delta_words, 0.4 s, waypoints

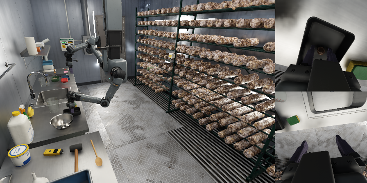R -823 554 1818, 0 100 0, -48 0 88, 94. L -705 889 1401, -9 99 -6, -59 -1 81, 42. Base. Camera 1823, 1 41 91, 100 -2 0

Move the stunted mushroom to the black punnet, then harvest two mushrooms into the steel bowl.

L up 8 open 3 B500500499
